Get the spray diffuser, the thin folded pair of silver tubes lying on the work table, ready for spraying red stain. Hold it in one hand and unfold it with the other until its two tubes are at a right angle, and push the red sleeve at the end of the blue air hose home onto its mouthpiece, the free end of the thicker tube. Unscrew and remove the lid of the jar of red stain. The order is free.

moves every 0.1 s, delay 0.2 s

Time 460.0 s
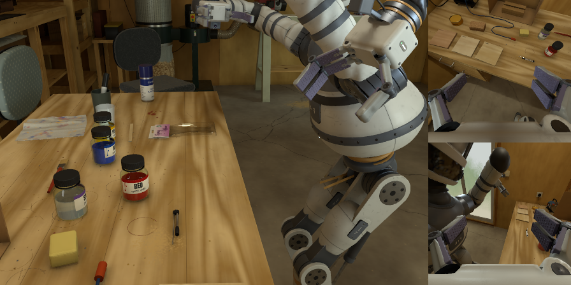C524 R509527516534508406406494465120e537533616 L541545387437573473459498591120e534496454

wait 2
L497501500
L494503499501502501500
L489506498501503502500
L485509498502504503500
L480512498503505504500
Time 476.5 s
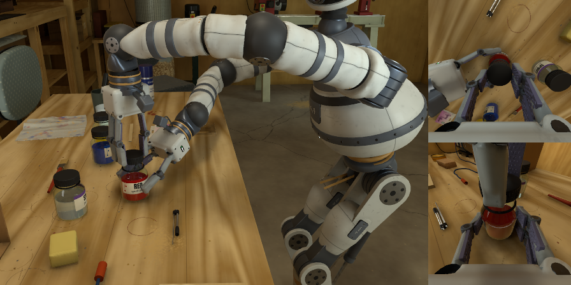C524 R455607439445542428421500561061e505570544 L454588437500600500426500433047e519526419

L501483489
L502482474500504500500
L503490461500510500500
L503503453500515500500
R499502500500500500523 L503513453500517500500
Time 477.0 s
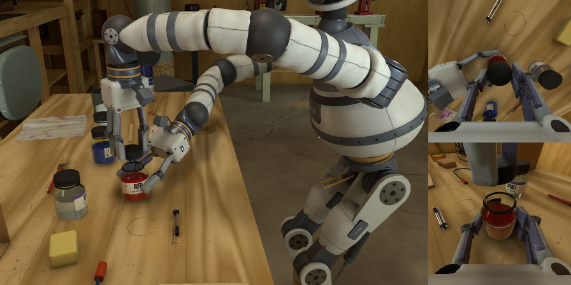C524 R455607439445542428421500561061e505570544 L454583431499600500423500436047e521524416

L503525456499518500500
L503532459499518500500
L503538465499518500500
R499502500 L502541469499518500500
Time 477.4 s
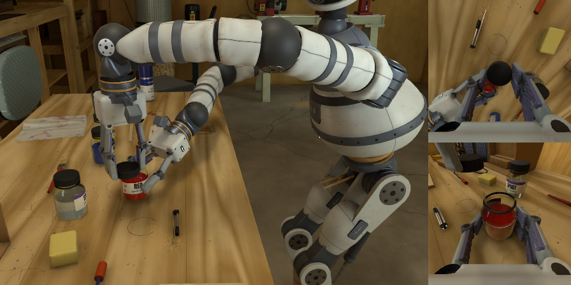C524 R455607439445542428421500561061e505570544 L455588414500600501411500455047e523530408

L501540478500515501500
L501536484500511501500
L500527492
L500519497499502500521
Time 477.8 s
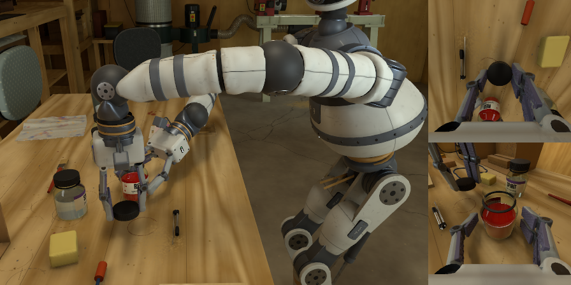C524 R455607439445542428421500561084e505570544 L456604403500600501403500476047e523538404

L500510500
hold
L500501500
hold
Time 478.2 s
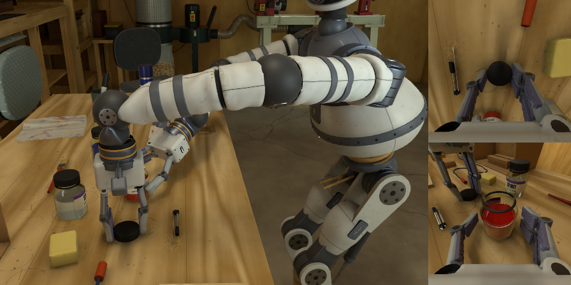C524 R455607439445542428421500561084e505570544 L456610401500600500402500479051e523541404

hold
hold
hold
R507492508501499501500 L502490500500501500500
R513484516502498504500 L506480499500502500494
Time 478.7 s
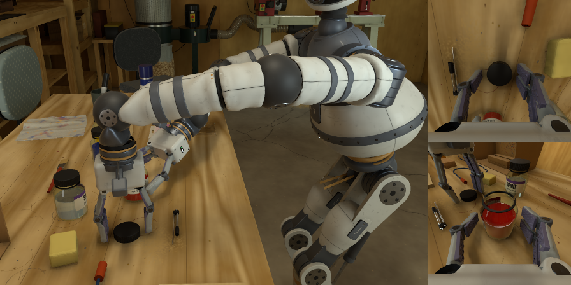C524 R455607439445542428421500561084e505570544 L456611401500600500402500479069e523541404

R518476521508495518500 L519473496500504500500
R520474518515491532497 L532475493500506500477
R522471514520489541500 L542483490501507500500
R523470510522489543500e496481509 L544490491501507499468
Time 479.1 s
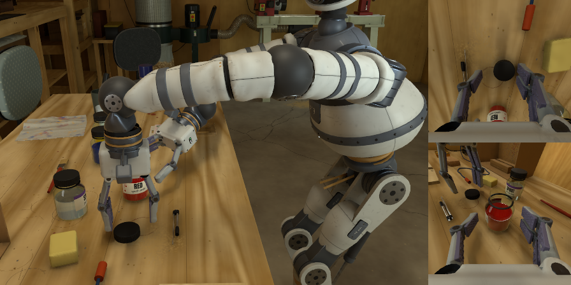C524 R461599446441537429420476555084e503567553 L463602400499600499401499484069e530534397

R527474505523491544500e497481498 L539496493501506499500
R531481498524493544473 L529499495500505499500
R535489493525496543500 L516501497
R536496492526498543470
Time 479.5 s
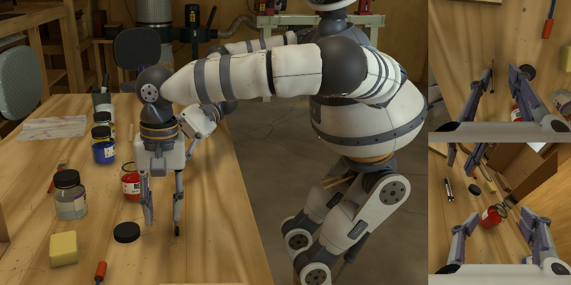C524 R471590448432522430444422529070e502559553 L477599397498600500400498492037e544531386

R536503492526500542500
R534509492526501540491
R528511493522502533500
R521510495517503524500
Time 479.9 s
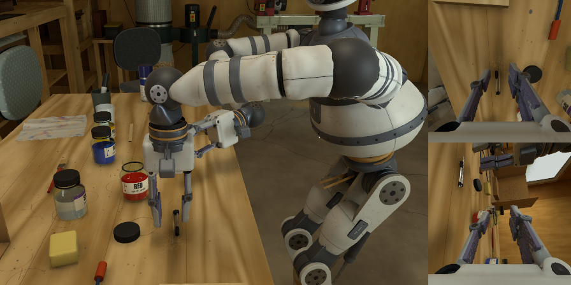C524 R485590445425506434495400497033e504555538 L479599397499600500400499493037e545531386

R512506497509502513500
R505503498504501505500
R500501500
hold
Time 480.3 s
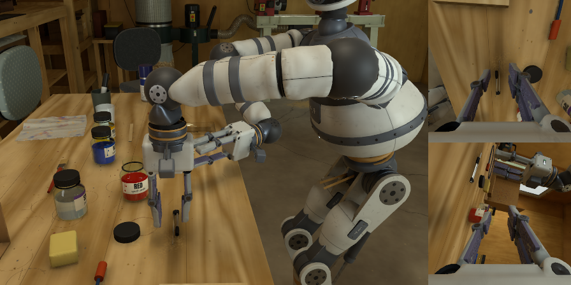C524 R490593444423499436517403482033e506556529 L479599397499600500400499493037e545531386

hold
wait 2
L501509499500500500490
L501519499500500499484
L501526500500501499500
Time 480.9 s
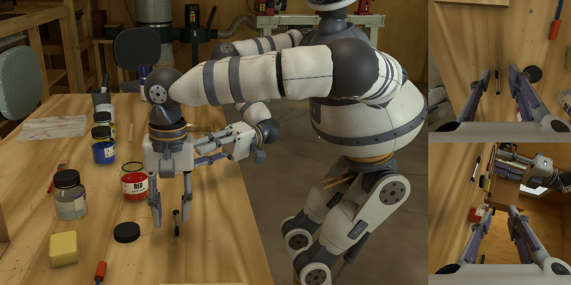C524 R490593444423499436517403481033e506556529 L479600397499600500400499493037e545532386

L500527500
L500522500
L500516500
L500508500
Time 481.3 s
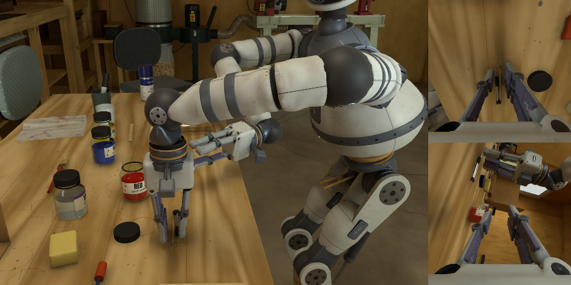C524 R490593444423499436517403481033e506556530 L479610396501600500400501494021e543535386

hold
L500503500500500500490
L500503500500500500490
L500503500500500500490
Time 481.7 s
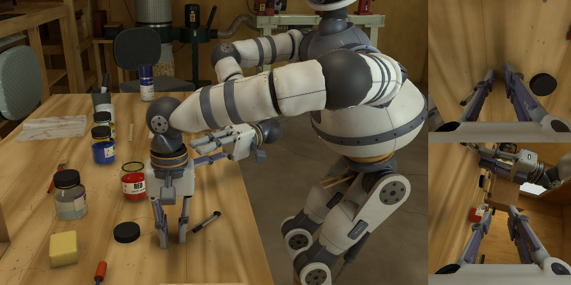C524 R490593444423499436517403481033e506556530 L479611396500600500400500494020e543535386

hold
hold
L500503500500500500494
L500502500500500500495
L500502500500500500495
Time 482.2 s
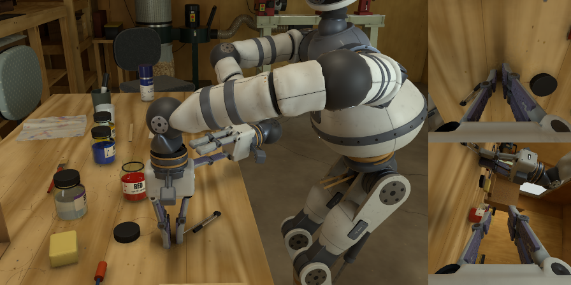C524 R490593444423499436517403481033e506556529 L479612397500600500400500494010e543536386

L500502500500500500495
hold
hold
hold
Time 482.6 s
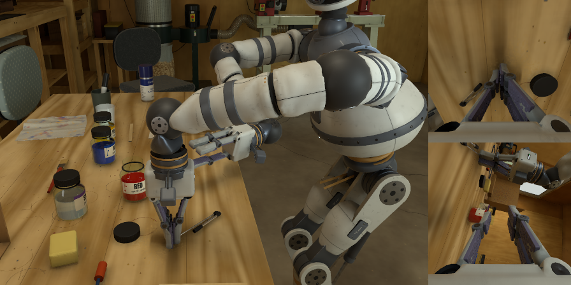C524 R490593444423499436517403481033e506556530 L479612397500600500400500494000e543536386

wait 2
L500493500500503500508
L501485500500509500527
L503478503500522500500
L506478506500533500519
L509480508500539500500
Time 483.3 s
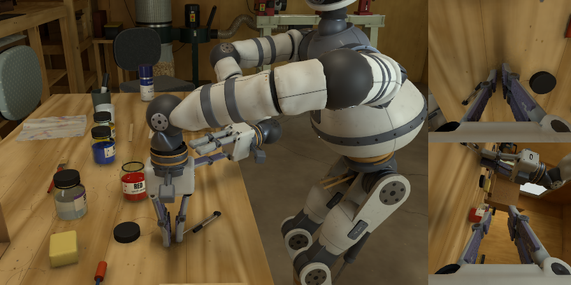C524 R490593444423499436517403481033e506556530 L479608397500600500400500502026e544534385

L512484510501538499500
L512489509501532499500
L509494508500523500500
L505497504500513500500
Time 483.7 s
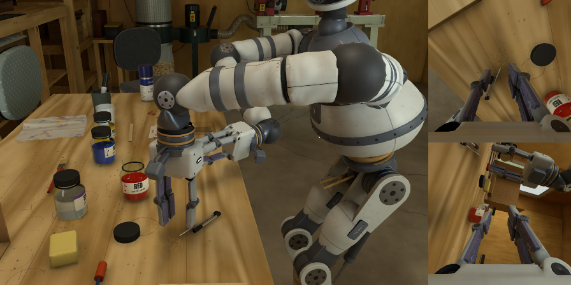C524 R490593444423499436517403481033e506556530 L483601400500600500413500549036e548532383

L502499502
hold
hold
hold
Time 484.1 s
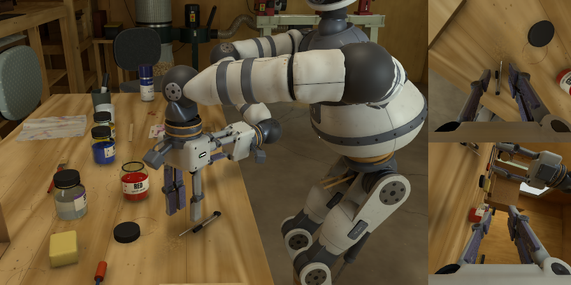C524 R490593444423499436517403481033e506556530 L485600401500600500422500563036e549532383

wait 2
L500509500500501500490
L500518500500502499484
L500526500499502499500
L500527500499502500500
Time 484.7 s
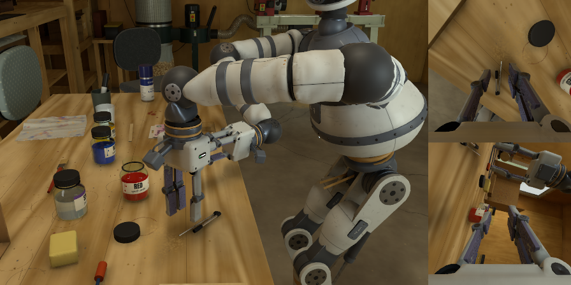C524 R490593444423499436517403481033e506556530 L485602401500600500422500563036e549533383

L500522500
L500515499
L500508500
hold
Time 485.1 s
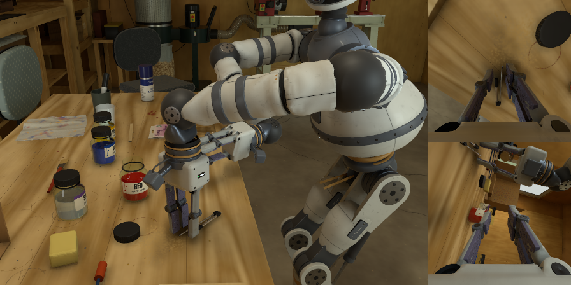C524 R490593444423499436517403481033e506556530 L485611401501600499424501565020e547536383

L501505500500500500480
hold
L501504499
hold
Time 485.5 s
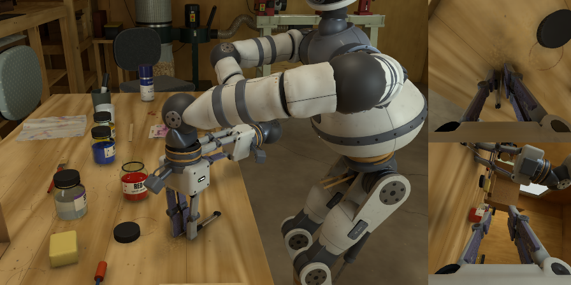C524 R490593444423499436517403481033e506556529 L485612402500600500424500565002e547536383

hold
hold
R499500498 L500496499500499499500
R497500497 L500489500500498500500
R496500497 L499485501501492501500
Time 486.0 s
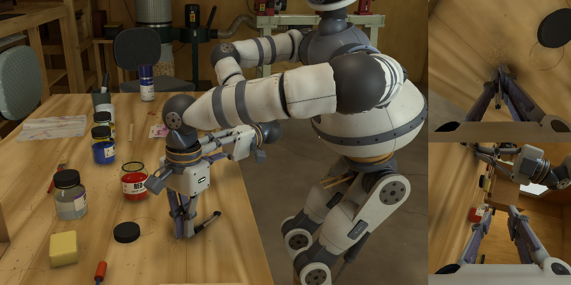C524 R490593444423499436517403481033e506556529 L485612401501600500424501565002e547536383

R496500497 L500487502502486502500
R496500496 L499490502503482502500
R496500495500500501500 L498491503504481502500
R495500496 L497491504504480502500
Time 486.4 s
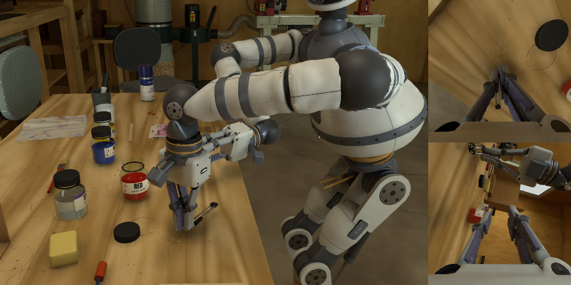C524 R488593442423499436517403481033e507556529 L484607402498600502415497552002e549534382

R495500496501500500497 L497490504504480502500
R494500495501500500500 L497491505504480502500
R494500494 L498492505504481501500
R493500494 L497492506504481501500
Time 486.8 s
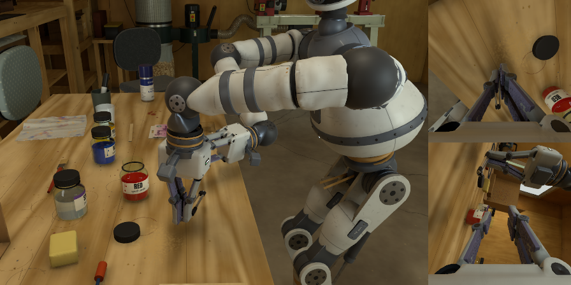C524 R486593441423499436518404480032e507555528 L483603403494600506404493527002e551534382

R493500494 L497492506505481501500
R493500494 L497492506505480501500
R493501494 L496492506505480501500
R493500494500500501500 L496493506505480501500
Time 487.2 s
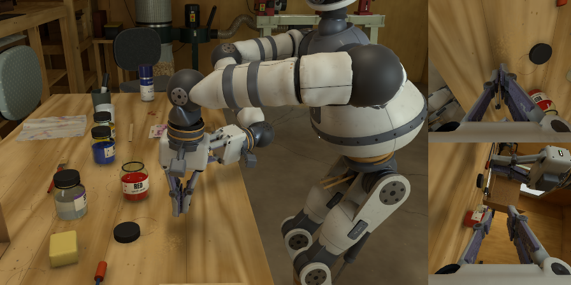C524 R484593438423499436518404480030e507556527 L482600406491599510400491501002e552533381

R494500495 L496494507506481500500
R495500495e500504500 L496494507506481500500
R495501496e500506502 L496493507506480500500
R495500497e499508504 L496494508506480500500
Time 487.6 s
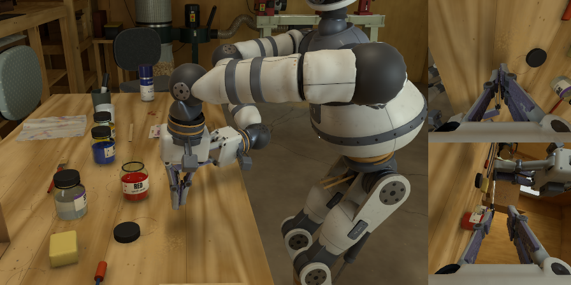C524 R481593436423498436519404480030e508556526 L481597408487598514404491474002e553532381

R496500497e500507503 L496494508506481500500
R497501497501500500500e500506502 L496496508506482499500
R497500497 L495495507506483499500
R497500497 L496496506505485499500
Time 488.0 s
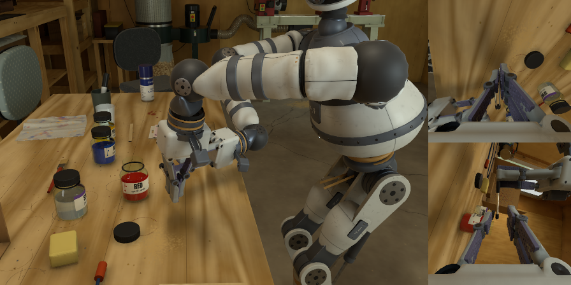C524 R479593435423498436519404480030e508559527 L479595411483597518414494449002e553531381

L498497504504489500500
L499498503502494500500
hold
hold
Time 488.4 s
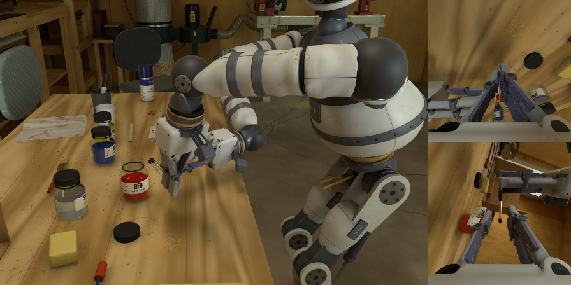C524 R479593434423498436519404480030e508559527 L478594413481596520423498436002e553531381

R499500500
hold
hold
hold
R492499493500500500492
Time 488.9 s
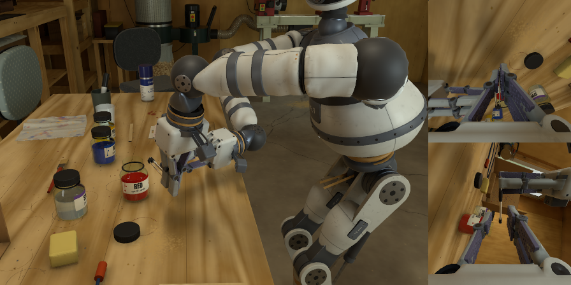C524 R478593434423498436519404480030e508559527 L478594413481596520423498436002e553531382

R485498487
R482498485
R485499488e503506496
R491500493499499500500
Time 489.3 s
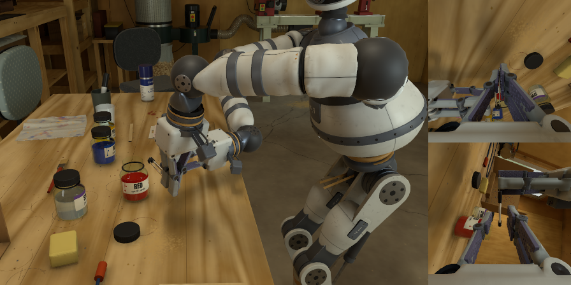C524 R474592430423498436519404480029e509560525 L478594413481596520423498436002e553531382

hold
hold
R500500500501500500478
hold
